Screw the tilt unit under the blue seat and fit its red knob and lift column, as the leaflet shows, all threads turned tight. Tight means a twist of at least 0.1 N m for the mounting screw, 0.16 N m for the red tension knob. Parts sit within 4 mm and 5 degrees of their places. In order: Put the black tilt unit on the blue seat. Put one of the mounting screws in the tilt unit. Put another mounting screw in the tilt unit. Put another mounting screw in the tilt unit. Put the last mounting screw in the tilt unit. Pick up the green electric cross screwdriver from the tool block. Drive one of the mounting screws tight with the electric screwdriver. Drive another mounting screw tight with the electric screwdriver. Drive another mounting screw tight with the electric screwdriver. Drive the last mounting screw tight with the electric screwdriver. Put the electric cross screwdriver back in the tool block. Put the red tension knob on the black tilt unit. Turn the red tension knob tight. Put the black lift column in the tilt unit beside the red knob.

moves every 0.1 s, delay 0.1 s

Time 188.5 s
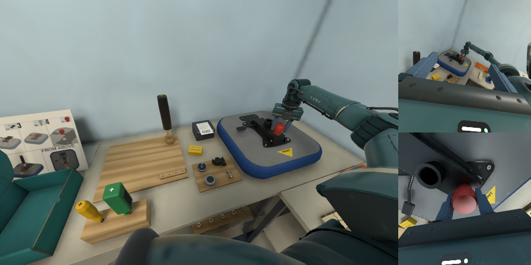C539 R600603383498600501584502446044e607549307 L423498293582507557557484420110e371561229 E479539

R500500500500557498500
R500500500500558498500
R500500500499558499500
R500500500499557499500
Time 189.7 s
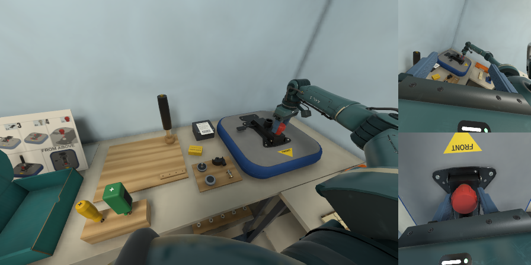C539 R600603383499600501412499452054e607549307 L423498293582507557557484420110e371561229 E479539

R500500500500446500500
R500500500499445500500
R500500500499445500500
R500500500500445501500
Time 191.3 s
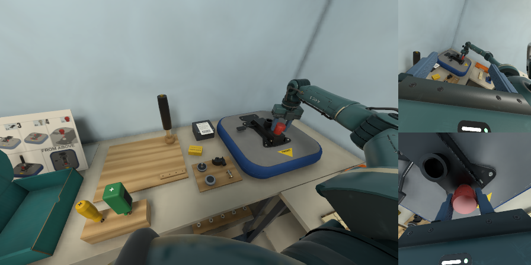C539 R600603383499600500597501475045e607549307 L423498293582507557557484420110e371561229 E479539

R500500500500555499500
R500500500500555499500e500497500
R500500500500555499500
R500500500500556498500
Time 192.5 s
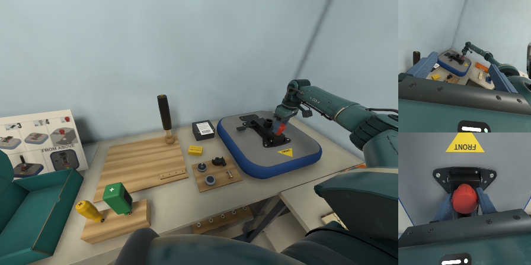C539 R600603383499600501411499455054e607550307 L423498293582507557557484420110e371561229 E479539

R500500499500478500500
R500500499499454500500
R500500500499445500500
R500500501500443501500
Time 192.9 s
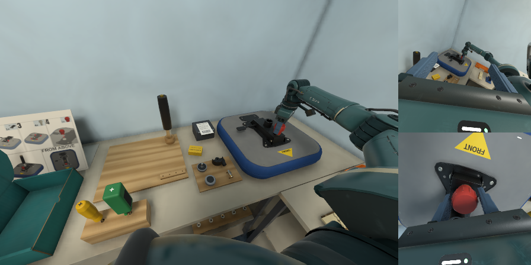C539 R600603383500600500436500423055e607550307 L423498293582507557557484420110e371561229 E479539

R500500500500443501500
R500500500500443500500
R500500500500443500500
R500500500499443501500
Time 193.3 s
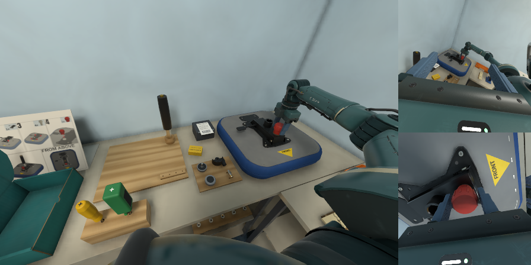C539 R600603383500600501517501401055e607550307 L423498293582507557557484420110e371561229 E479539

R500500500499443501500
R499500500500443500500e501496500
R500500500500443500500
R501500500500447501485
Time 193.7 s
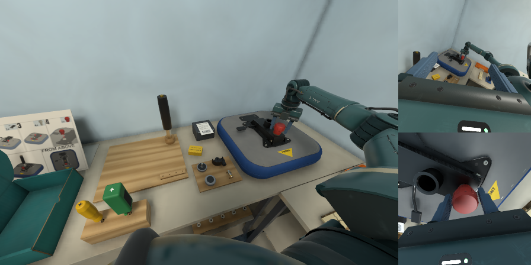C539 R600603383500600500586500449055e607549307 L423498293582507557557484420110e371561229 E479539

R500500500500467501500
R500500500500488500500
hold
R500500500500501500493
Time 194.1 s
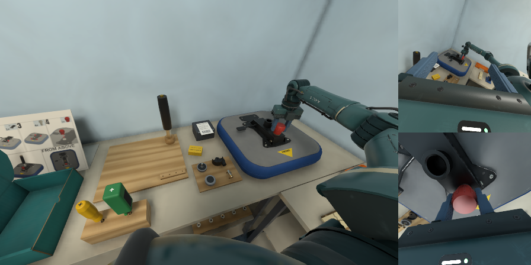C539 R600603383499600501599501487045e607549307 L423498293582507557557484420110e371561229 E479539

hold
hold
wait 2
R500500500500513500500
R500500500500527499500
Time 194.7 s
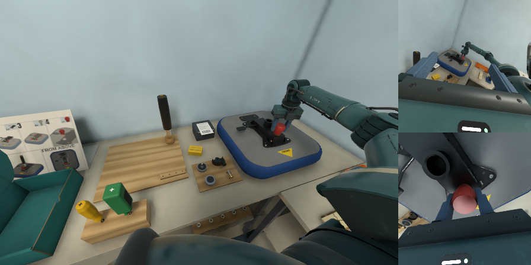C539 R600603383499600501599501486044e607549307 L423498293582507557557484420110e371561229 E479539

R500500500500532499500
R500500500500531499500
R500500500500529499500
R500500500500527499500
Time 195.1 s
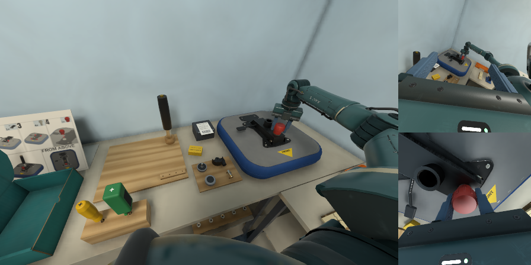C539 R600603383499600501584501446044e607549307 L423498293582507557557484420110e371561229 E479539

R500500500500526499500
R500500500500526499500
R500500500500526499500
R500500500500526499500
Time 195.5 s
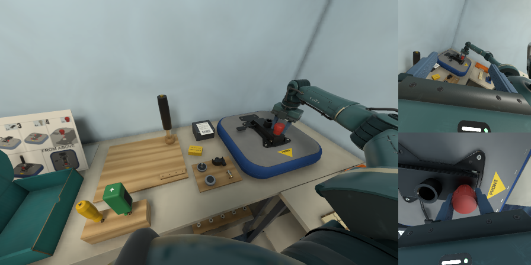C539 R600603383499600501556501417044e607549307 L423498293582507557557484420110e371561229 E479539

R500500500500526499500
R500500500500526500500
R500500500500526500500
R500500500500525500500
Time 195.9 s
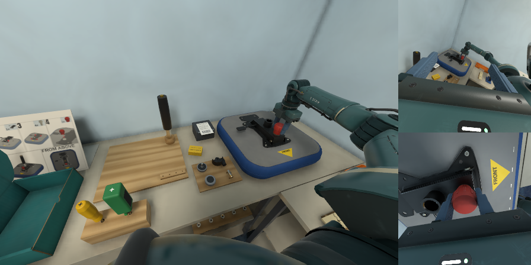C539 R600603383499600501520501402044e607550307 L423498293582507557557484420110e371561229 E479539

R500500500500526500500
R500500500500525499500
R500500500500498500500
hold
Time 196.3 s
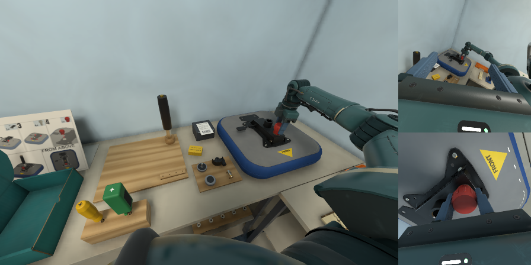C539 R600603383499600501483500402044e607550307 L423498293582507557557484420110e371561229 E479539

hold
hold
hold
R500500500500507500500
R500500500500514500500
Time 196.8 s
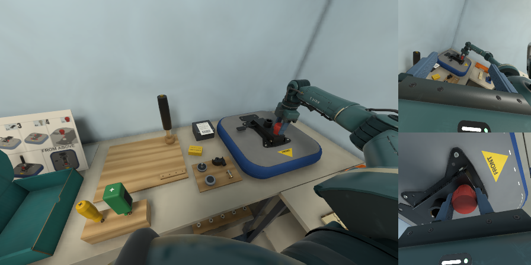C539 R600603383499600501492501400044e607550307 L423498293582507557557484420110e371561229 E479539

R500500500500512500500
hold
hold
R500500500500502500518
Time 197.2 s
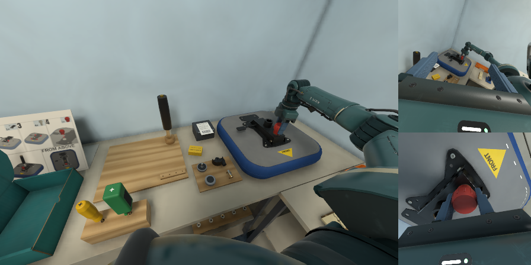C539 R600603383499600501481501402044e607550307 L423498293582507557557484420110e371561229 E479539

hold
hold
hold
hold
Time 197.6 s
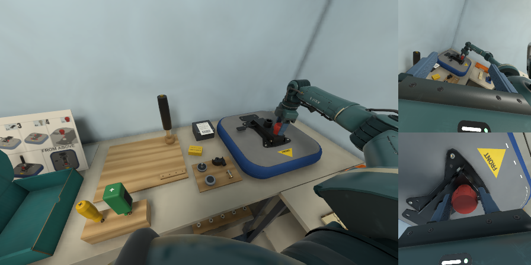C539 R600603383499600501479501402062e607550307 L423498293582507557557484420110e371561229 E479539

hold
R500494500
R500485500
R500473501
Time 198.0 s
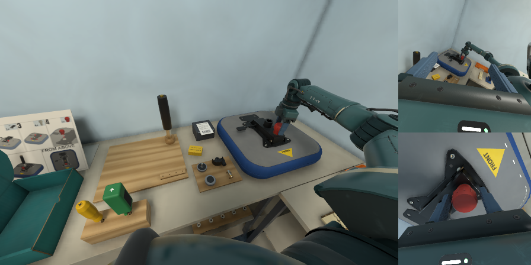C539 R600601382499600501479500402062e607550307 L423498293582507557557484420110e371561229 E479539

R500464501
R500459501
R499460500
R499470500
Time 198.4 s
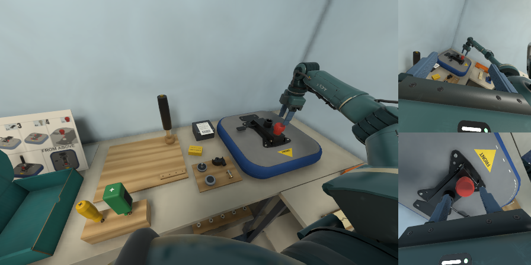C539 R600585383499600501479501402062e607546308 L423498293582507557557484420110e371561229 E479539

R500481500
R501491500
hold
hold
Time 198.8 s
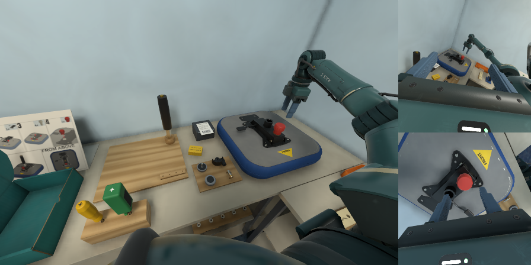C539 R601578383499600501479501402062e606543309 L423498293582507557557484420110e371561229 E479539

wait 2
R500499500
R500495500e500494500 L500495500e500495500
R500488500e500486500 L500487500e500487500
R500480500e500480500 L500480500e500480500
R500475500e499477501 L500476500e500476501
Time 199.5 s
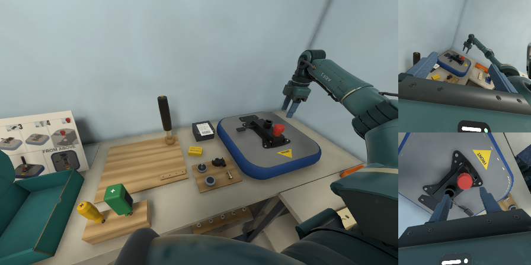C539 R600578383499600501479501402062e606543309 L423498293582507557557484420110e371561229 E479539

R500473500e499476501 L500473500e499474502
R500477500e499479501 L500477500e500478502
R500480500e500480500 L500480500e500480500
R500485500e500481500 L500484500e500483498
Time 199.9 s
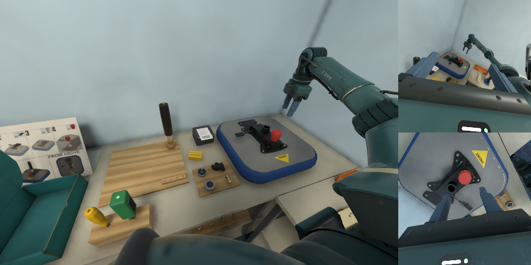C539 R601576383499600501479501402062e605542310 L423496293582507557557485420110e371560230 E479539

R500492500e501487499 L500491500e501490497
R500498500 L500498500
hold
hold
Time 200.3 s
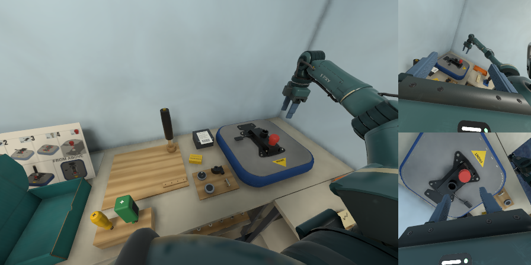C539 R600579383499600501479501402062e605543310 L423498293582507557557484420110e372562229 E479539

hold
hold
B500498495
B500495483
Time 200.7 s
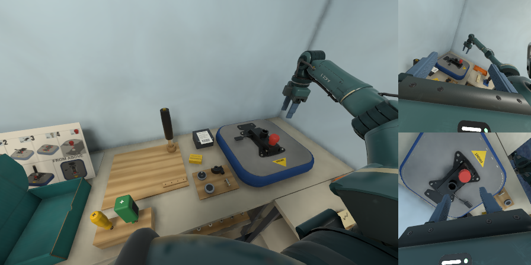C539 R600578383499600501479501402062e605543310 L423498293582507557557484420110e372561229 E479539

B499491468
B498486454
B497482443
B497480434
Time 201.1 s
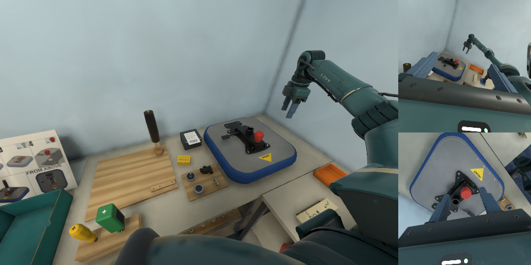C539 R601578383499600501479501402062e603543312 L423498293582507557557484420110e371561226 E479539

B497479430
B497479429
B497480432
B498482438
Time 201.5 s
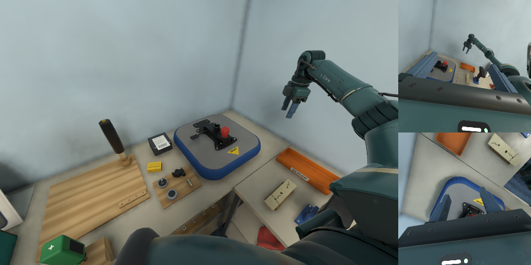C539 R600578383499600501479501402062e602543312 L423498294582507557557484420110e370561225 E479539

B498484447
B498488459
B499492474
B500497488
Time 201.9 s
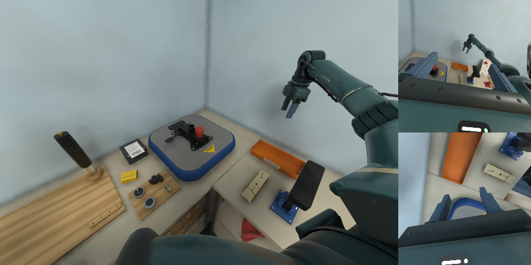C539 R600579383499600501479501402062e604543310 L423498293582507557557484420110e371561227 E479539

B502498491
B505497482
B508493466
B511490451
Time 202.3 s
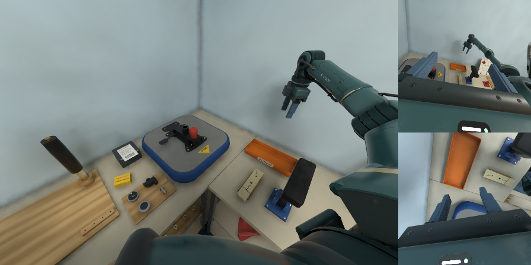C539 R601578383499600501479501402062e605543311 L423498293582507557557484420110e372561227 E479539

B513488441
B514487434
B515486430
B516486429
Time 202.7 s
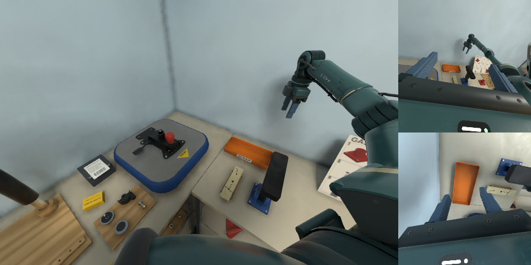C539 R601578383499600501479501402062e603543311 L423498294582507557557484420110e371561224 E479539

B515487432
B513488439
B511490449
B509493461
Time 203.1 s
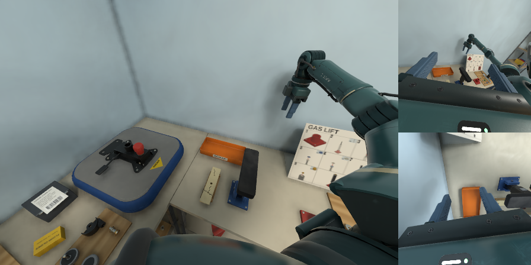C539 R600578383499600501479501402062e603543310 L423498294582507557557484420110e371561225 E479539

B505495475
B502498490
hold
hold
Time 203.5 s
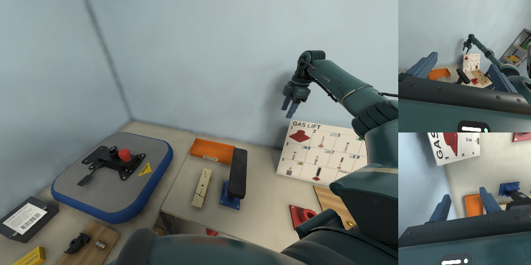C539 R600578383499600501479501402062e605543309 L423498293582507557557484420110e371561229 E479539

hold
hold
hold
hold
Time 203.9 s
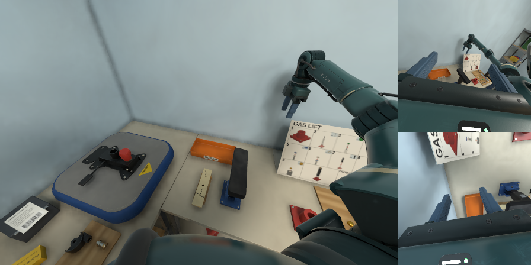C539 R600578383499600501479501402062e605543309 L423498293582507557557484420110e371561229 E479539

hold
E507499
E529499
E561498
E594497
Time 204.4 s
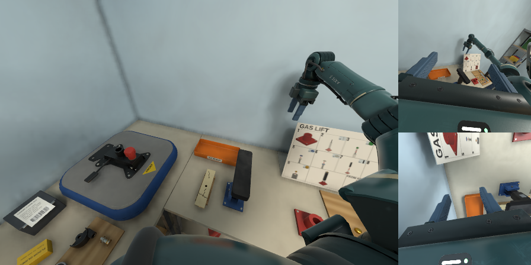C539 R610578376499600501473501404062e610543303 L428498298585507552552484416110e372561237 E483539

E621496
E637495
E640495
E629495
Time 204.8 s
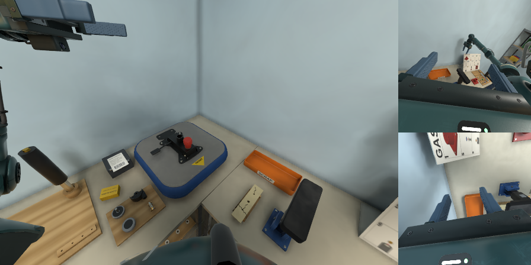C538 R669579302500600501429501430062e633543238 L472499325600507503504484401110e393562299 E513538

E606496
E572497
hold
hold
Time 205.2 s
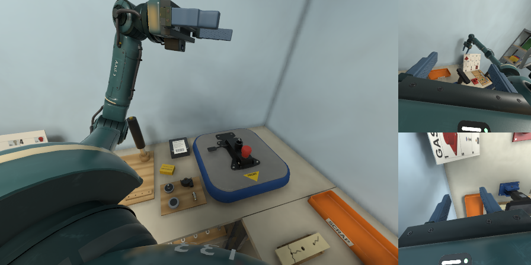C537 R684579223500600501406501467062e625544181 L516499328591507460462484409110e434562338 E538537

hold
hold
hold
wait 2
L495505505501496502468
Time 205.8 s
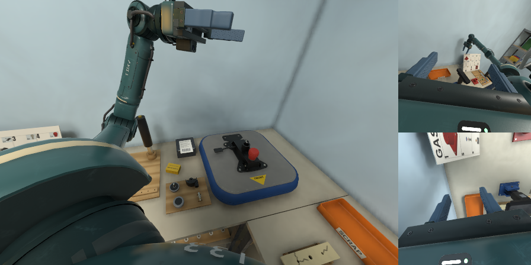C537 R684579217500600501405501470062e623544177 L519499327590507457459484410110e437562340 E540537

L488512512502492504500
L478521522503486508500
L470529531504480511500
L465533535503477513500e461505476
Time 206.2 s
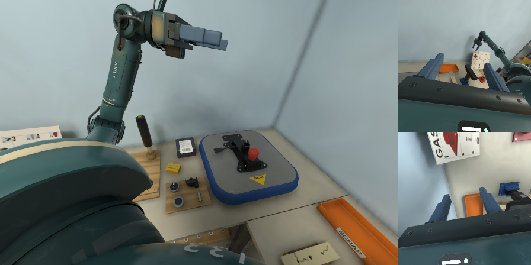C537 R684579217500600501405501470062e623544177 L512506334595516473475485404082e428562337 E540537

L463535536502476514500e475511480
L462535537501476515500e484514484
L461535537500475515500e489514486
L459535536499475515500e493513488
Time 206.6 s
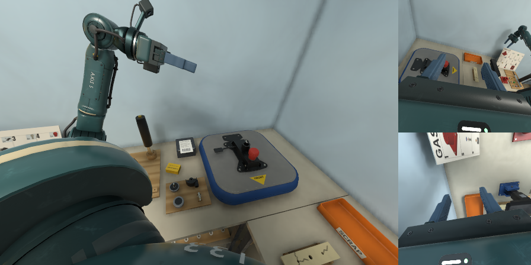C537 R684579217500600501405501470062e623544177 L494523352591539512518487403078e415568326 E540537

L458535536497475515500
L459535536495475514500
L458536535495476514500
L457536534493476514500
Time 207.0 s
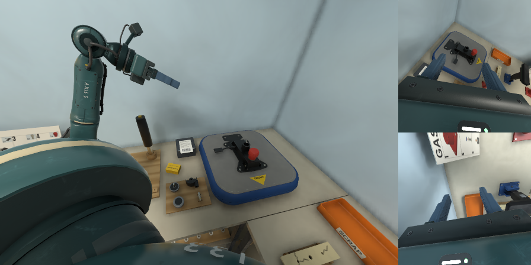C537 R684579217500600501405501470062e623544177 L478536365574556537551489414078e413572323 E540537

L457535534492475513500e486498487
L457535533491475512500e485495487
L457535532490475511500
L456535531489475510500
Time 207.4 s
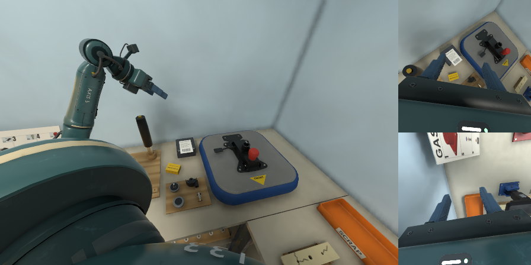C537 R684579217500600501405501470062e623544177 L459551380546573551579493439078e408572317 E540537

L457535531488475509500
L457535530487475508500
L458535529487475507500
L460534527487476505500
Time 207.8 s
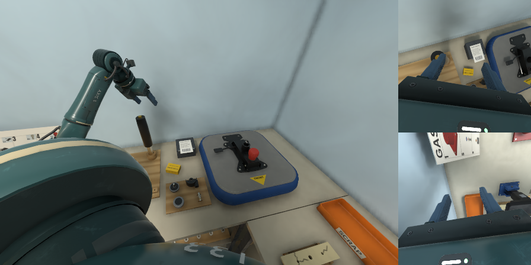C537 R684579217500600501405501470062e623544177 L440566393517586548596496473078e405569316 E540537

L463532525488478504500
L472524519491483503500
L482516512494488501500
L491508506497494500500
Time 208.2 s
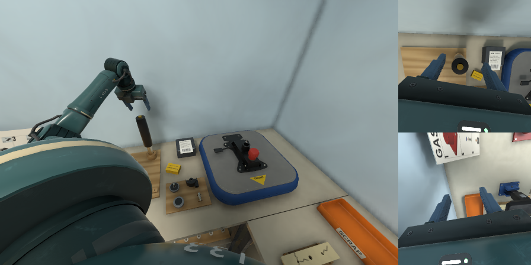C537 R684579217500600501405501470062e623544177 L426577402499593536600500502078e404560319 E540537

hold
hold
hold
L501504498
L501508495
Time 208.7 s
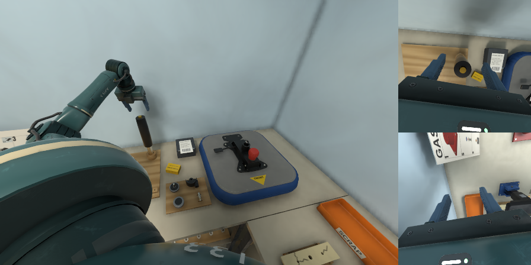C537 R684579217500600501405501470062e623544177 L425578403498594534600500506078e404558320 E540537

L501515493
L502522493
L502530495
L501534498
